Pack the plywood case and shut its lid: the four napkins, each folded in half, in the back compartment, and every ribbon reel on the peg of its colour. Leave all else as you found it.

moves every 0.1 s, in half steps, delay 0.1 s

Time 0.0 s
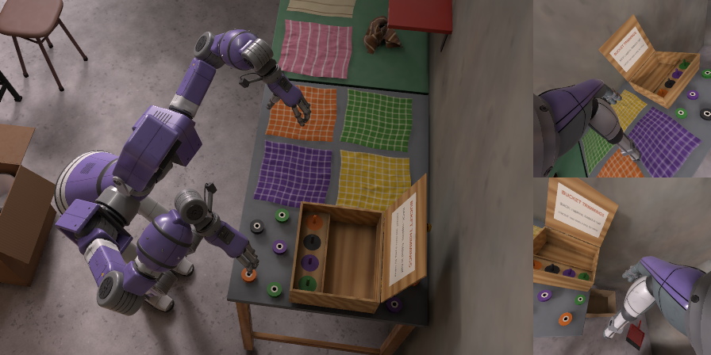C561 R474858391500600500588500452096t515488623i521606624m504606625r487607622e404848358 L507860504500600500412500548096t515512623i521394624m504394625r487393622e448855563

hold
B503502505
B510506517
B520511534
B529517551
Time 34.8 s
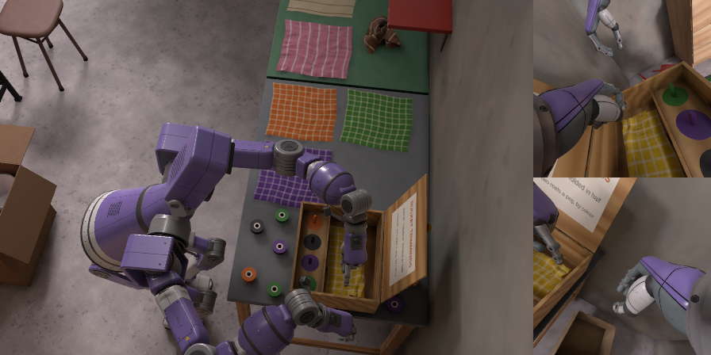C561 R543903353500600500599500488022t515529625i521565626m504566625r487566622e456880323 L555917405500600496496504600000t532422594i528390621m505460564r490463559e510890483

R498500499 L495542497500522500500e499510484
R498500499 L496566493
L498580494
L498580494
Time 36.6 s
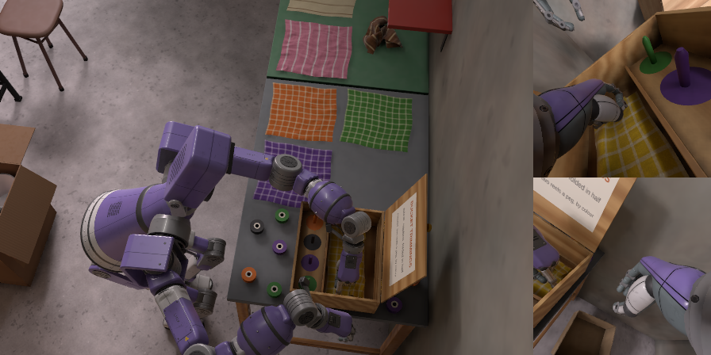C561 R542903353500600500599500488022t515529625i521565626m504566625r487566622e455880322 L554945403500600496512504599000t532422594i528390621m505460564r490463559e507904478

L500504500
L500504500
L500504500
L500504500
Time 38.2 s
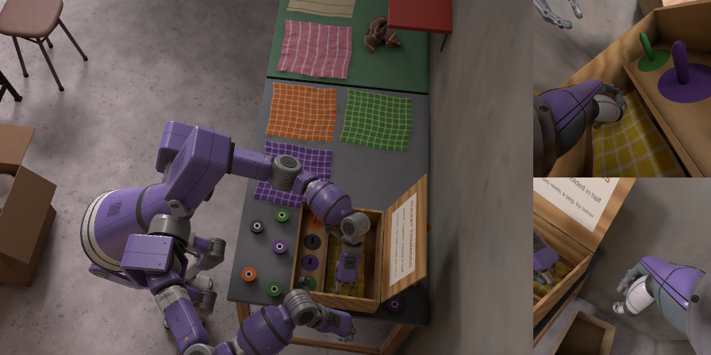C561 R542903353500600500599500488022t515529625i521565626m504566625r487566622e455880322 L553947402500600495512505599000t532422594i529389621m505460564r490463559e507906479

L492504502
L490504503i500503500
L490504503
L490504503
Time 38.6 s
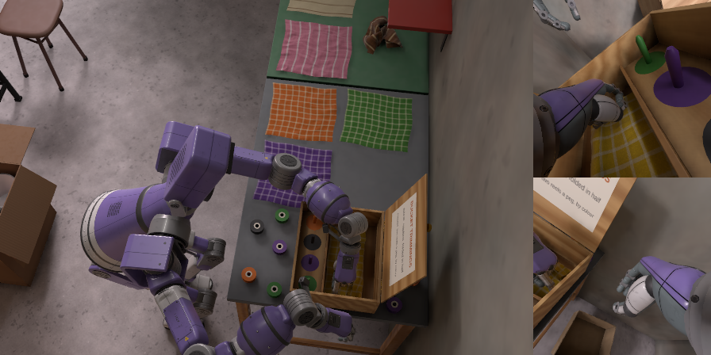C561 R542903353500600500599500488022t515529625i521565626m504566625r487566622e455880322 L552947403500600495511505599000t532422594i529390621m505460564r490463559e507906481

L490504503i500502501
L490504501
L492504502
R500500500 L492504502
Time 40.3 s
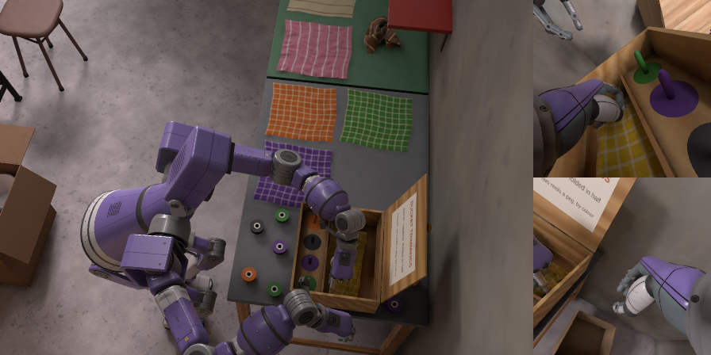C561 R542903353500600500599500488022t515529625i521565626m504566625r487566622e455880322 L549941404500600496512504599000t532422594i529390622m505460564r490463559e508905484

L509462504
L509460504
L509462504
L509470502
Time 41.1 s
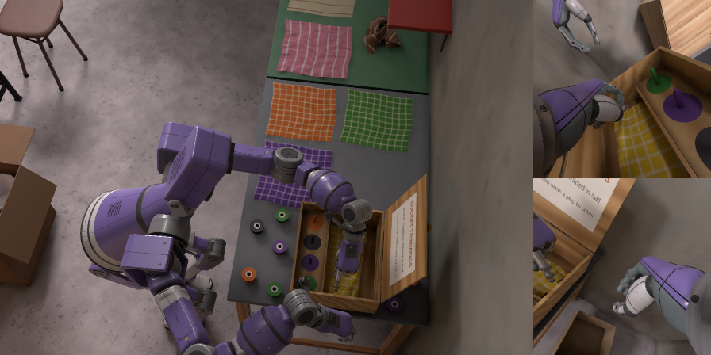C561 R542903353500600500599500488022t515529625i521565626m504566625r487566622e455880322 L553929405500600496512504599000t532422594i529390622m505460564r490463559e509898481

hold
R501500502 L502484501502496499500
R503500503 L502466501502488501500
R506502507 L503444503502480501500
R511504509 L504432505502474499500e506458515
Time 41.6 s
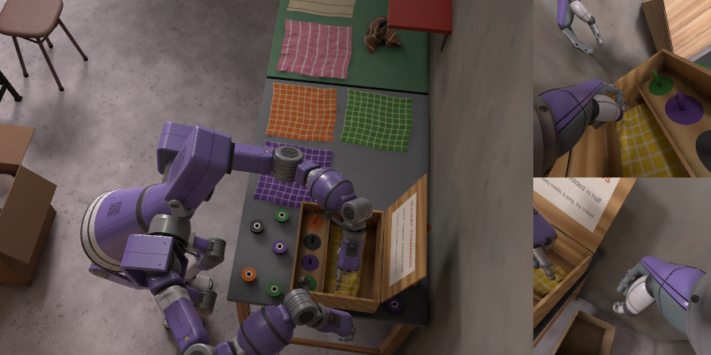C561 R543903353500600500599500488022t515529625i521565626m504566625r487566622e456880323 L553926405500600497508503600000t532422594i529390622m505460564r490463559e509896482

R512506511499498498500 L505442505502470499500
R509504510 L505468503502466499500
R506504507 L504486501500464500500
R506504507 L504490501500464500500
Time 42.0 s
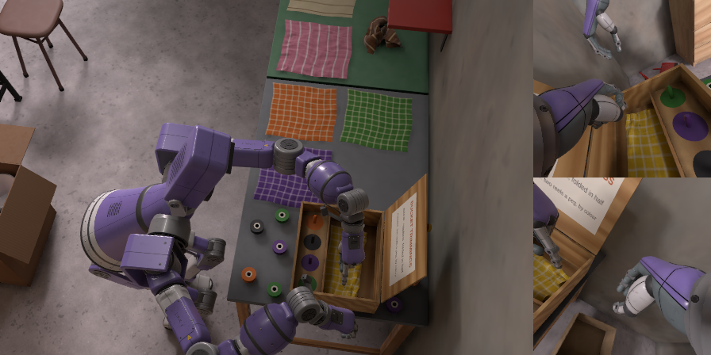C561 R545904355501600500599499488022t515529625i521565626m504566625r487566622e458880324 L554915406500600499487501599000t532422594i529390622m505460564r490463559e510889485

R506504507 L502494501501464502500
R508504506 L502494501500464500500
R508504508 L504494501500464500500
R507504509 L504494501500464500500
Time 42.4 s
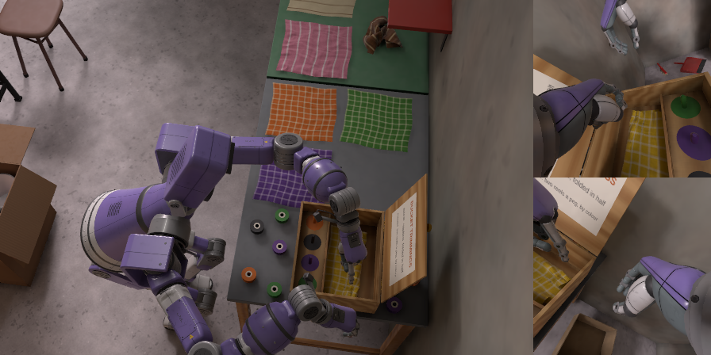C561 R546905357501600500599499488022t515529625i521565626m504566625r487566622e459881324 L555913406500600499461501592000t532422594i529390622m505460564r490463559e510888489

R507502509 L502494501500462500500e500480508
R508502508 L502494501500462500500
R508504508 L504492501500462500500
R508506508 L504494501500464500500
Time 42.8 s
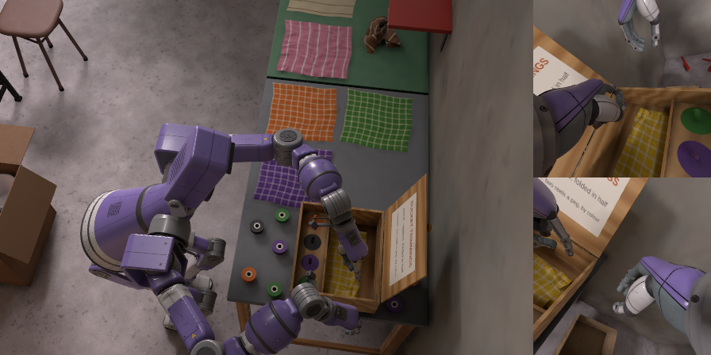C561 R548905359501600500599499488022t515529625i521565626m504566625r487566622e461881325 L555912407501600499438501578000t532422594i529390622m505460564r490463559e510885491

R508504508 L504494501500464500500
R507504509 L504494499500464500500
R507504509 L504494501502462501500
R508504508 L502496501502462501500
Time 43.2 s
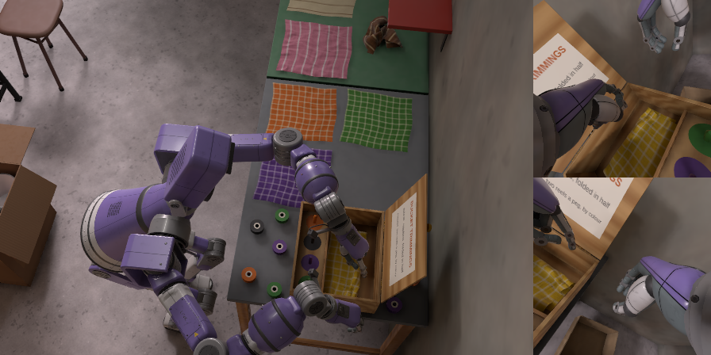C561 R549906360501600500599499488022t515529625i521565626m504566625r487566622e462881327 L556910407501600499419501559000t532422594i529390622m505460564r490463559e509883489

R509504510 L504494501500464500500
R509504510 L504494501500464500500
R508504508 L504494501500464500500
R507504509 L502496499502464499500
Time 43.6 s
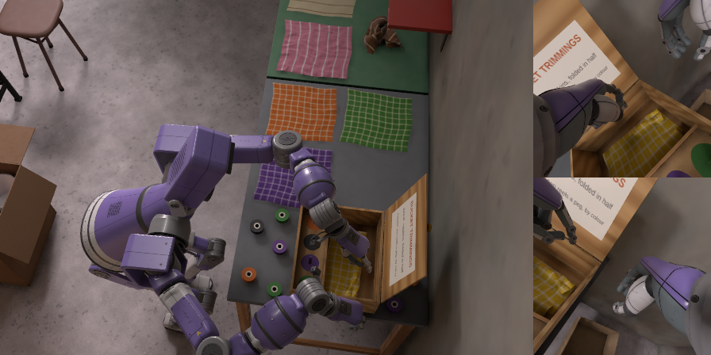C561 R551907362501600500599499488022t515529625i521565626m504566625r487566622e464881328 L557909407500600500406500535000t532422594i529390622m505460564r490463559e509881485

R506504507 L502496501502470499500
R505502505 L502496501500480500500e497486488
L502498501500490500500
hold
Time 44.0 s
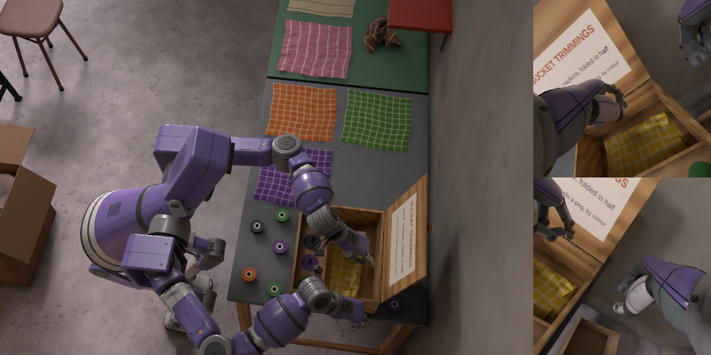C561 R552908364501600500599499488022t515529625i521565626m504566625r487566622e466881329 L558908407500600500401500514000t532422594i529390622m505460564r490463559e509878481

hold
hold
Lt500502503i499500500
Lt499516515i497501500m500502511r500502504
Lt494547531i495502502m500489541r499501527
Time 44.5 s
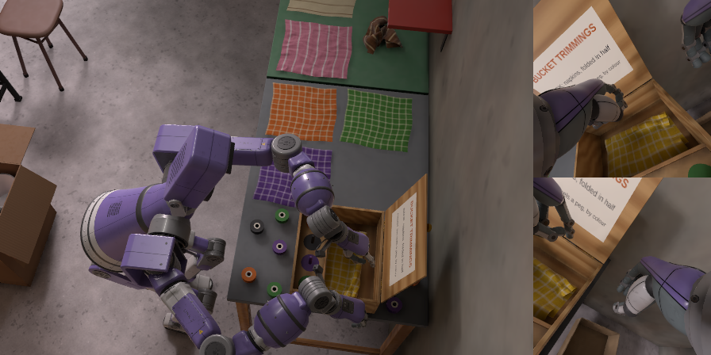C561 R552908364501600500599499488022t515529625i521565626m504566625r487566622e466881329 L558908407500600500401500512000t532422595i529390622m505460564r490463559e509878480

Lt488574528i493503502m499459557r498479555
Lt487569516m499435548r497444557
Lt487551500i497503501m499443523r498431536
Lt492526495m499468504r499454511
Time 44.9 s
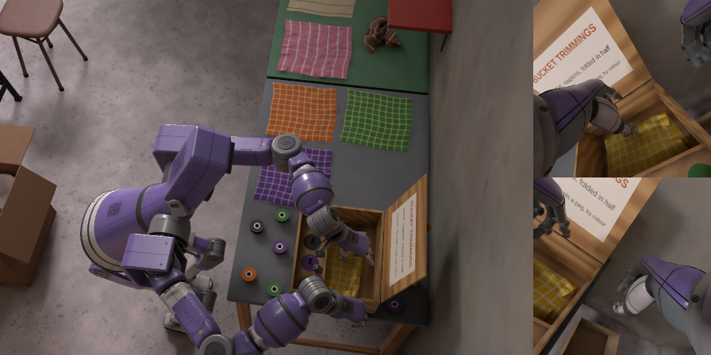C561 R552908364501600500599499488022t515529625i521565626m504566625r487566622e466881329 L558908407500600500401500513061t523487628i522394624m505428621r489447612e509878480

Lm500488499r500480499
Lr500491498
hold
hold
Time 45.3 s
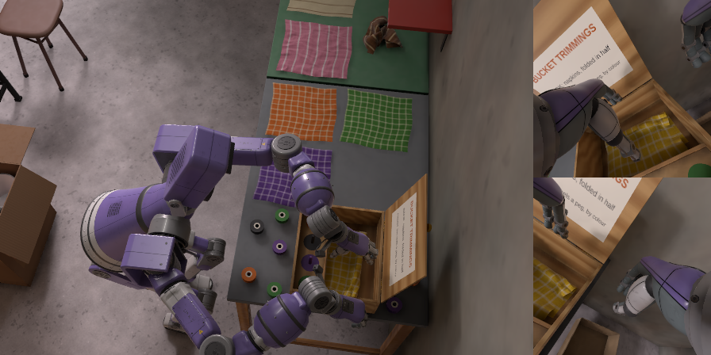C561 R552908364501600500599499488022t515529625i521565626m504566625r487566622e466881329 L558908407500600500401500513096t515512623i521396625m504394625r488398622e509878480

Lr500498500
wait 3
B500501500
B500504500
B500508500
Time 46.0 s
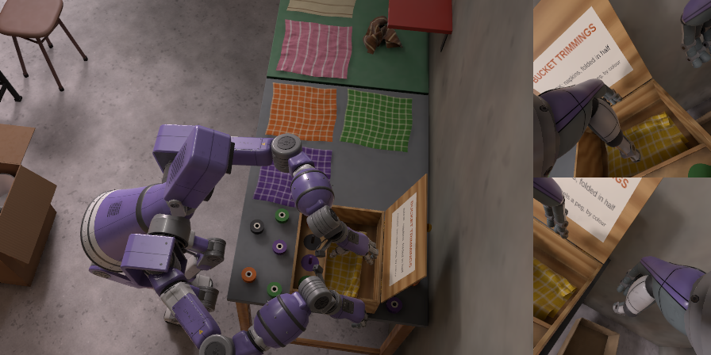C561 R552908364501600500599499488022t515529625i521565626m504566625r487566622e466881329 L558908408500600500401500513096t515513623i521396625m504394625r488393622e509878480

B500511500
B500514500
B500517500
B500520500
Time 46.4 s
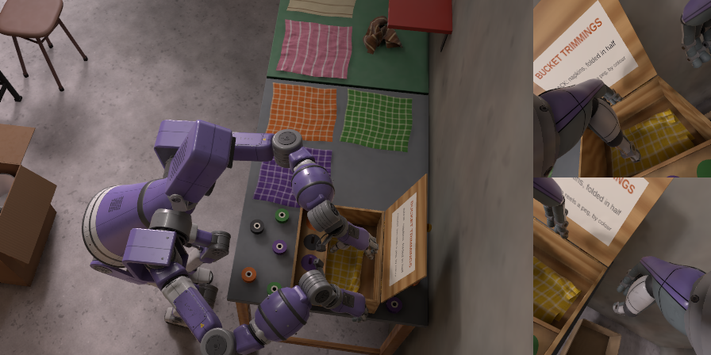C561 R553908369501600500599499488022t515529625i521565626m504566625r487566622e466881333 L559908412500600500401500513096t515513623i521396625m504394625r488393622e509878484

B500522500
B500525500
B500527500
B500530500
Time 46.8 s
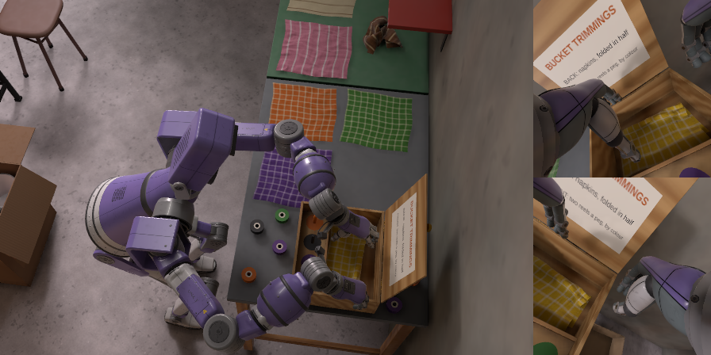C561 R554908379501600500599499488022t515529625i521565626m504566625r487566622e468881342 L560908422500600500401500513096t515513623i521396625m504394625r488393622e510878494

B501532501
B501534501
B500536500
B500538500
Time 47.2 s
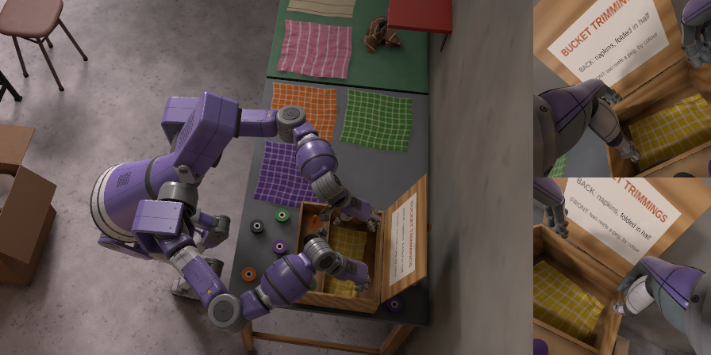C561 R557908392501600500599499489022t515529625i521565626m504566625r487566622e470881356 L562908436500600500401500512096t515513623i521396625m504394625r488393622e512878507

B500539500
B500539500
B500540500
B500541500
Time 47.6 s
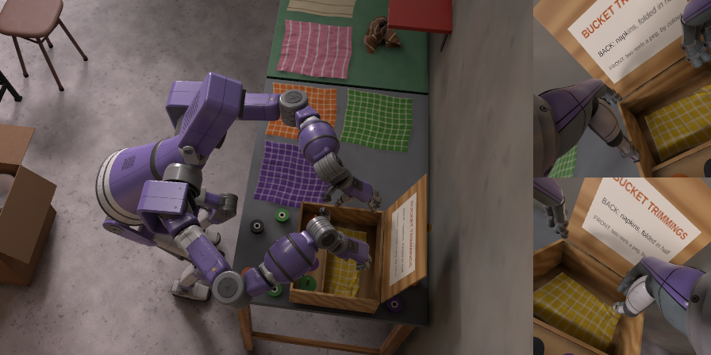C561 R558908409501600500599499489022t515529625i521565626m504566625r487566622e472881372 L564908452500600500401500512096t515513623i521396625m504394625r488393622e514878523

B500541501
B500540500
B501540500
B501539500
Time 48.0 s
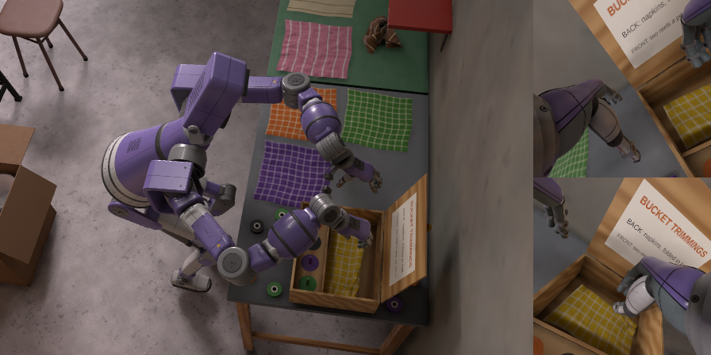C561 R561908426501600500599499489022t515529625i521565626m504566625r487566622e474881389 L566908470500600500401500512096t515513623i521396625m504394625r488393622e516878540

L500500500 B500539501
B500538500
B500536500
B500535500
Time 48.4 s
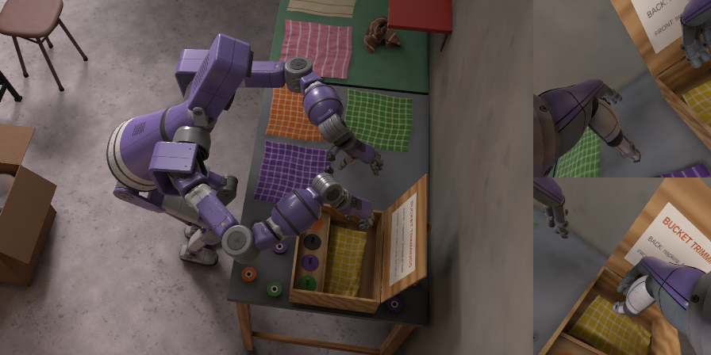C561 R563908442501600500599499489022t515529625i521565626m504566625r487566622e476881405 L568908486500600500401500512096t515513623i521396625m504394625r488393622e518878557

B500532501
B500530500
B500528500
B500526500
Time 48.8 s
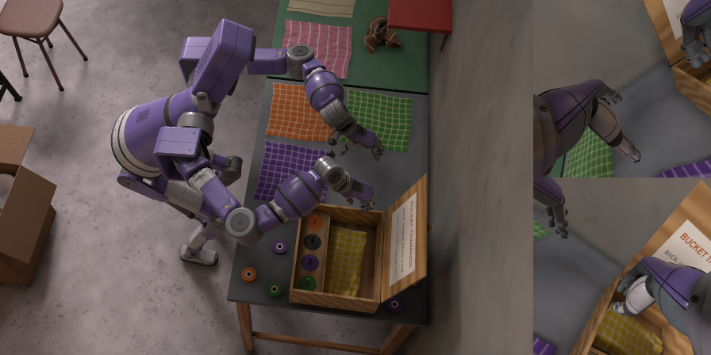C561 R565908456501600500599499489022t515529625i521565626m504566625r487566622e478881419 L570908500500600500401500512096t515513623i521396625m504394625r488393622e520878571

B501523500
B501521500
B500518500
B500515500
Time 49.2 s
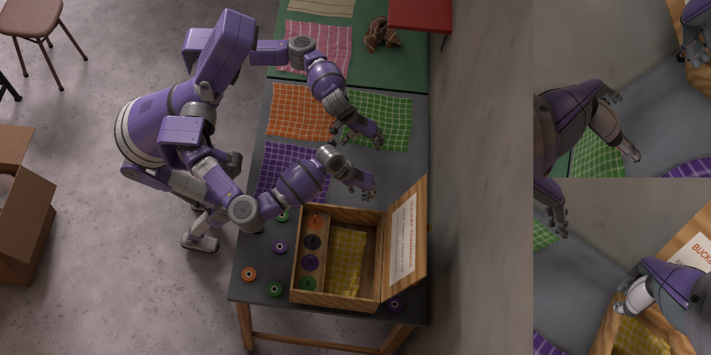C561 R566908466501600500599499489022t515529625i521565626m504566625r487566622e479881429 L571908509500600500401500512096t515513623i521396625m504394625r488393622e522878581

B500512500
B500509500
B500505500
hold
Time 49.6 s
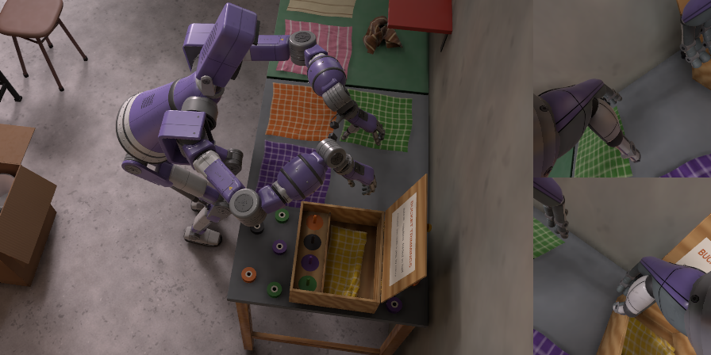C561 R567908470501600500599499489022t515529625i521565626m504566625r487566622e480881435 L572908514500600500401500512096t515513623i521396625m504394625r488393622e522878586

hold
hold
hold
R505504519t500495500i500505500m500504500r500505500 L505504519t500489502i500505501m500505500r500505500
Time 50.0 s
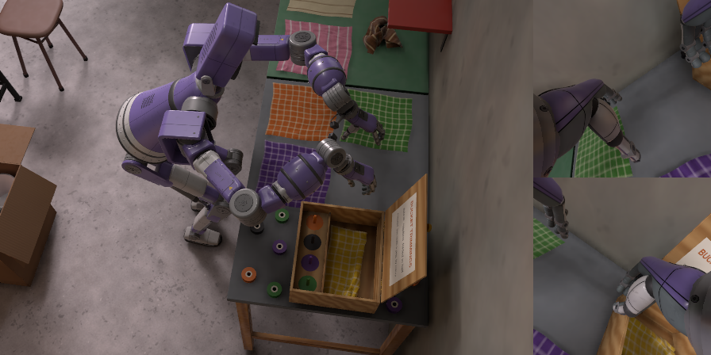C561 R567908470501600500599499489022t515529625i521565626m504566625r487566622e480881435 L572908514500600500401500512096t515513623i521396625m504394625r488393622e522878586

R513508538t500490500i500510500m500510500r500510500 L513508538t500483502i500511501m500511500r500511500
R520512563500502500500t500489500i500511500m500510500r500511500 L524512562500502500500t500483501i500511500m500512500r500512500
R524514578 L528516577t500488500m500512500r500512500
R526518586500502500500 L531516587t500489500i500507499m500512500r500512500
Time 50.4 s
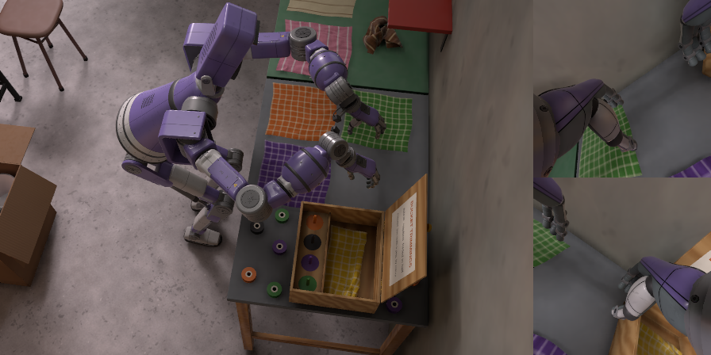C561 R569910480501600500599499488041t515519625i521575626m504575625r487575622e484881438 L575910523500600501401500513075t515496624i521408626m504405625r488404622e523879593

R528518586e550496552 L531516587500502500500i500511500m500512500r500512500e494512573
R529518587500502500500e547494557 L531518587t500492500i500512500m500512500r500512500e491510571
R526516586500502500500 L528516586500502500500i500511500m500506500r500505500e487512566
R526516586500502500500 L528516586i500505500m500505500r500505500e486514562
